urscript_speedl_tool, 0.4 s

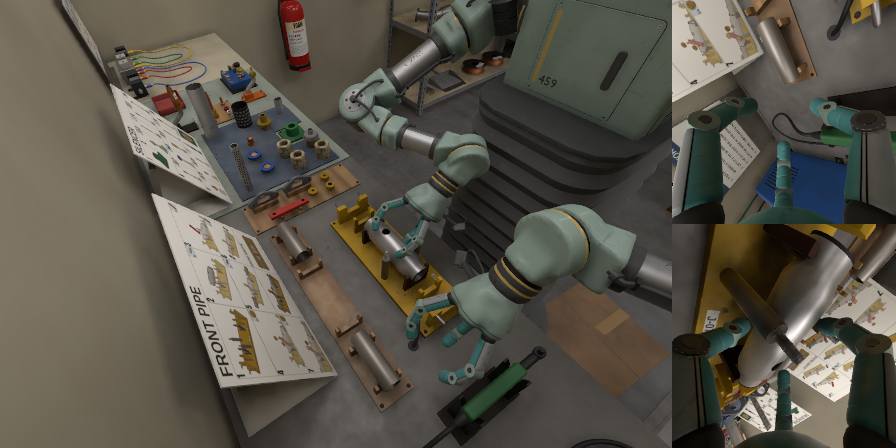R 93 607 453, -63 69 -35, -58 -72 -38, 86, tips 0 -51 147, 45 25 146, -44 25 146. L 122 522 176, -52 82 -24, 67 57 48, 68, tips 0 42 147, 36 -21 147, -36 -21 147. Base. Camera 687, -5 76 64, 100 7 0

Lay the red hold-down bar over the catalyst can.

speedl(in_tool([-0.114, 0.045, -0.038, 0.20, 0.20, -0.50]), a=5) # right
rq_move(153) # right
set_thumb([0.000, 0.041, 0.000]) # right
set_index([-0.035, -0.021, 0.001]) # right
set_middle([0.032, -0.019, 0.001]) # right
speedl(in_tool([-0.001, 0.000, -0.001, 0.00, 0.00, 0.00]), a=5) # left
rq_move(133) # left
set_thumb([0.000, 0.000, 0.000]) # left
set_index([0.000, 0.000, 0.000]) # left
set_middle([0.000, 0.000, 0.000]) # left
set_base([0.000, 0.000, 0.000])
